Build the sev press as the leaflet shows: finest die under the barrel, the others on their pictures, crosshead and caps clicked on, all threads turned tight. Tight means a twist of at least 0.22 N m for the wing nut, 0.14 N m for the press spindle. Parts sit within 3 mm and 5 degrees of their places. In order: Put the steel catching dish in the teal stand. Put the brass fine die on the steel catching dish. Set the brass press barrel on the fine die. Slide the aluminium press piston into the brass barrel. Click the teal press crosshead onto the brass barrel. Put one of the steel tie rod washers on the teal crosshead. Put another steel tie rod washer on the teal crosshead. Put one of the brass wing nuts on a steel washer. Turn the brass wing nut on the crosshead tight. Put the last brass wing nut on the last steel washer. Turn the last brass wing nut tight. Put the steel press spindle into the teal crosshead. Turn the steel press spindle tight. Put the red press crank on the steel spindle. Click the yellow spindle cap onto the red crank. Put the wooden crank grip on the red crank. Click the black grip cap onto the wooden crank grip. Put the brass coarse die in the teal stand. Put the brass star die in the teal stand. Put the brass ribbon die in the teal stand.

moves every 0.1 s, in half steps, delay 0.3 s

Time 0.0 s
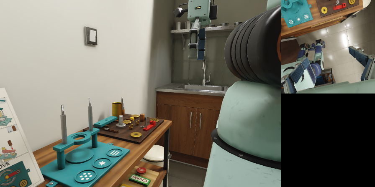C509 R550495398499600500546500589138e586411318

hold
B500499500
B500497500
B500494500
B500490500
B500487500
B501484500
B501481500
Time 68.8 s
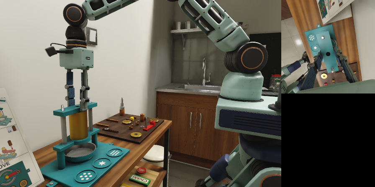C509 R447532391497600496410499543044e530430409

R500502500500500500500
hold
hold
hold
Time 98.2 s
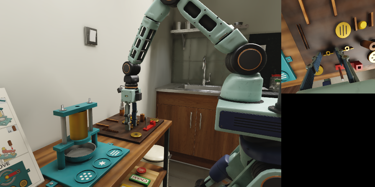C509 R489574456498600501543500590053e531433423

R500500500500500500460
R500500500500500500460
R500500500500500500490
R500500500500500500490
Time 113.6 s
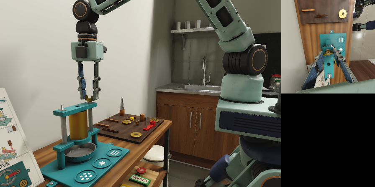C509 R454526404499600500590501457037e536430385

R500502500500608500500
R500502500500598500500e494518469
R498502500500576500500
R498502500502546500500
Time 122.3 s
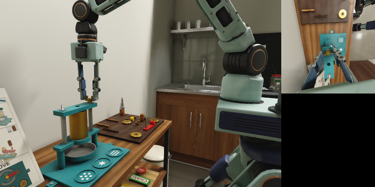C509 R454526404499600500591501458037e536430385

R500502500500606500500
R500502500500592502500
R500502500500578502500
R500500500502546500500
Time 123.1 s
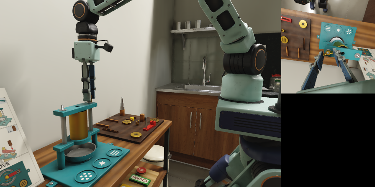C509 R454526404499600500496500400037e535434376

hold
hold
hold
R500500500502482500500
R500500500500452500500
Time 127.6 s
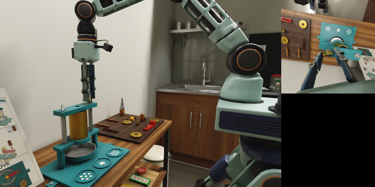C509 R454526405499600500496500400037e535428419

hold
hold
R500500498500532500500
R500500500500566500500
R500500498500588502500
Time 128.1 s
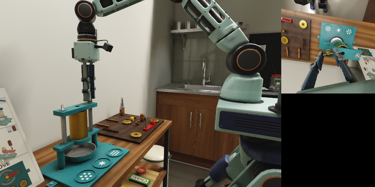C509 R454526405499600501496500400037e535428419

R500500498500602502500
R500500498500608500500
R500502498500610500500
R500502498500606500500
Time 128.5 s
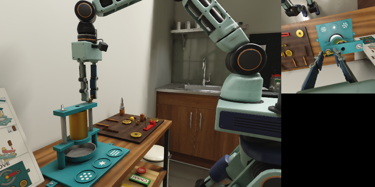C509 R454526405499600501447500415037e536427415

R500502498500608500500
R500502498502608500500e499500467
R500502498502608500500
R500502500502610500500
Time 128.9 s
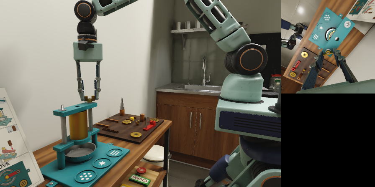C509 R454526405499600501402499480037e536426410

R500502500500608500500
R500502500500608500500
R500502500502610502500
R500502500502610502500
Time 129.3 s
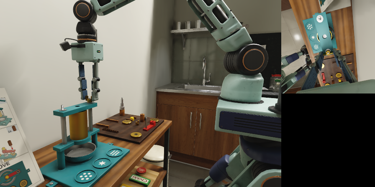C509 R454526404500600501418499558037e536426404

R500502500502610500500
R500502500502608500500
R500502500502608502500e499504467
R500502500502610502500
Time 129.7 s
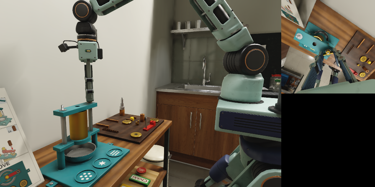C509 R454526404500600500487500599037e536427399

R500502500502610500500
R500502500502608500500
R500502500502608500500
R500502500502610500500
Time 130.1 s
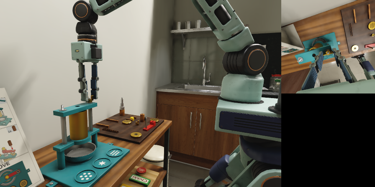C509 R454526404499600500563501578037e536427394

R500502500502608500500
R500502500502608500500
R500502500502610500500e495514466
R500502500500610500500
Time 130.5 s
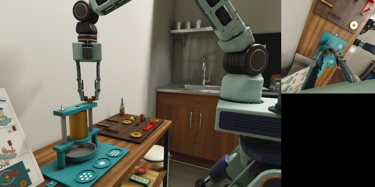C509 R454526404499600500600501508037e536429388

R500502500500608500500
R500502500500608500500
R500502500500606500500
R500502500502596500500
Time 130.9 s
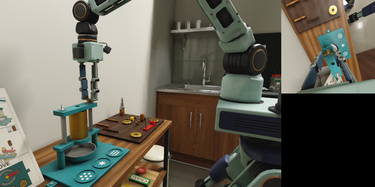C509 R454526404499600500574501432037e535431382

R500502500502578500500e494516473
R500502500500546500500
hold
hold
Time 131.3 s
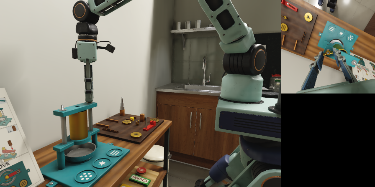C509 R454527404499600500509500400037e535434377

R500502500500500500512
hold
hold
hold
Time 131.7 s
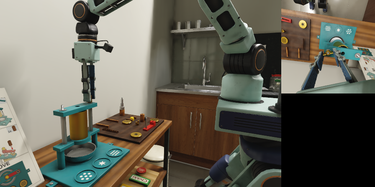C509 R454527404499600500495500400037e535434376

R500498500500494500500
R500498500500468500500
R500500500500438500500
R500500502502414500500
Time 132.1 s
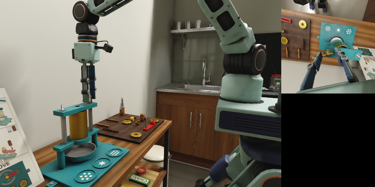C509 R454527404499600500496500400049e535434376

R500500500502398500500
R500500500500392500500
R500500500500390500500
R498500500500392500500
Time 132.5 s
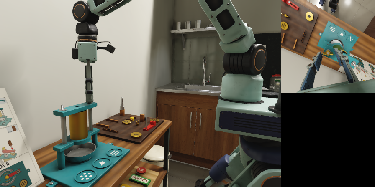C509 R454527404499600501545501411049e535432380

R500500500500392500500e503492524
R500500500498390500500
R500500500500390500500
R500498500500390500500
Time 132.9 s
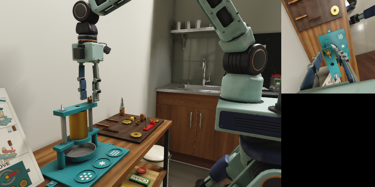C509 R454527404499600501596502471049e536429386

R500500500500390500500
R500500500500392500500
R500500500500394500500
R500500500500392500500
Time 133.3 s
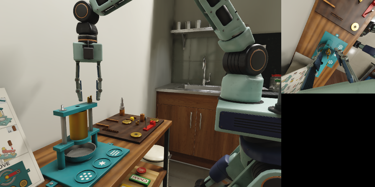C509 R454527404498600500586501551049e537427393

R500500500500390500500e498498519
R500500500500394500500
R502500498500390500500
R500500502500392500500
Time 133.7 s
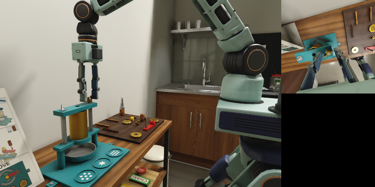C509 R454527404498600500522501597049e537426398

R500500502500392500500
R500500500500392500500
R500500500500392500500
R500500500500392500500
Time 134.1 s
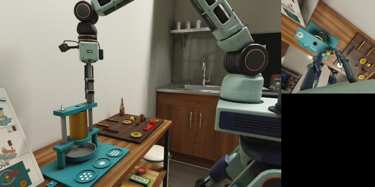C509 R454527404499600500444500583049e536426404

R500500500500390500500
R500500500500390500500
R500500500500392502500
R500500500500394502500e501500516
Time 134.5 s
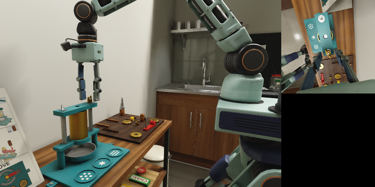C509 R454527404499600500401499516049e536426409

R500500500500394500500
R500500498500392500500
R498500500500396500500
R500500502500404500500
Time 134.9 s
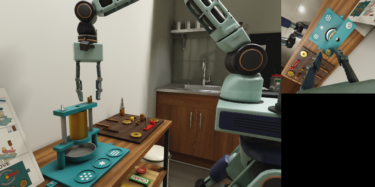C509 R454527404499600500421499439049e536427414

R500500500500422500500
R502500500500456500500
hold
hold
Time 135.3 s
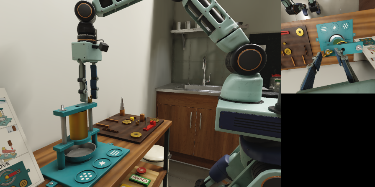C509 R454527404499600500483500402049e535428419

R498500500500500500460
R498500500500500500460
R500500500500500500460
R502500500500500500461
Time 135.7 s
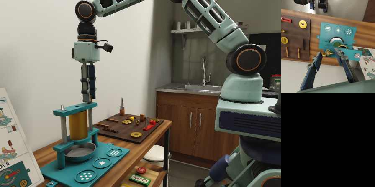C509 R454527404499600500495500400049e536428419

hold
hold
hold
hold
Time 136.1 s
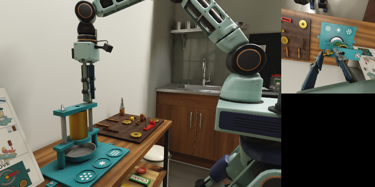C509 R454527405499600501496501400037e536428419

R502500500500530500500
R502500500500562500500
R502500498500584500500
R502500498500598500500
R502500498500606500500
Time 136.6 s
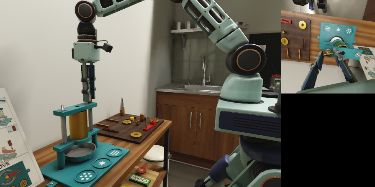C509 R454527405499600501481500402037e536427418

R502500498500604500500
R502502498500602500500
R500502498500604500500e502496469
R500502498500604500500
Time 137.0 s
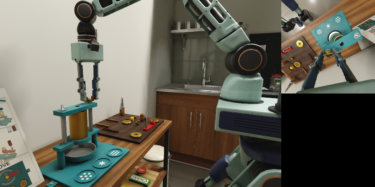C509 R454527405499600501420500439037e536426413

R500502498500602502500
R500502498500602502500
R500502498500602502500
R500502498500604502500
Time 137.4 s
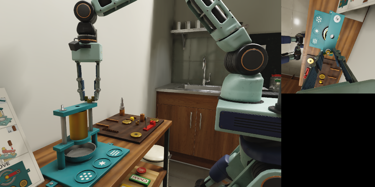C509 R454527405499600500401499513037e536426407

R500502498500602502500
R500502498500604502500
R500502498502600500500
R498502498502590500500
